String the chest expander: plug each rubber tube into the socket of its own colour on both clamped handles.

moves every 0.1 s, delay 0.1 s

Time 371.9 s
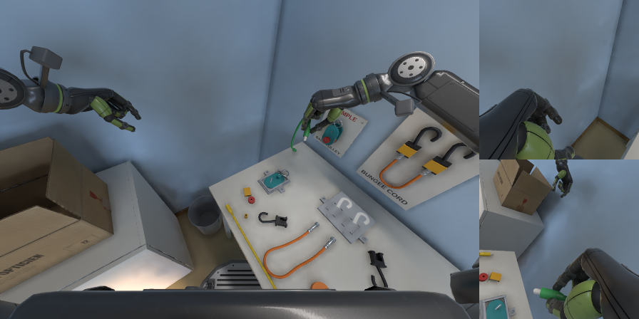C550 R547572345476597508406475521004t517532624i516557626m507545563r490543556l478542551e620549277 L422566343549587505509500400022t515479624i515427625m506456574r490459566l479461560e364548252 E500550

R508486499505498499500
R515473499509496498500
R515465498511495498500e503489494
R510464496511495498500e502487496
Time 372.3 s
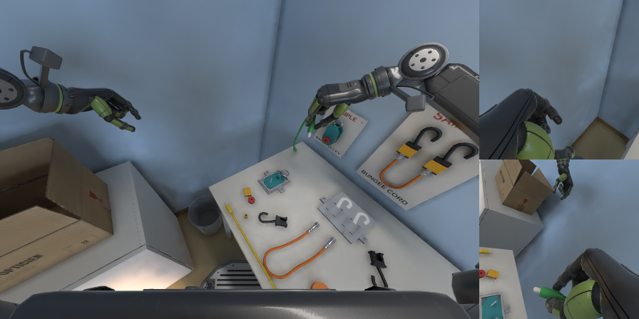C550 R551565346477596516404475515004t518533624i516558626m507545563r490543556l478542551e621546275 L422566343549587505509500400022t515479624i515427625m506456574r490459566l479461560e364548252 E500550

R506463495511495498500
R501463494511495498500
R493464492511495498500
R484467489511495497500
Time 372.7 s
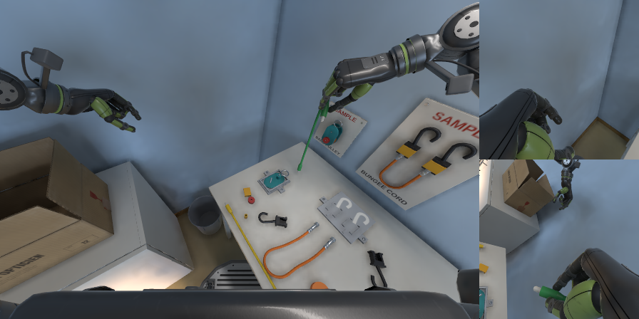C550 R552550345478593530403476504004t518533624i516558626m507545563r490543556l478542551e621542274 L422567343549587505509500400022t515479624i515427625m506456574r490459566l479461560e364548252 E500550

R471477485511495497500
R461487482511495498500e496492505
R456494481511495498500e494493508
R455497480510495498500e493494510
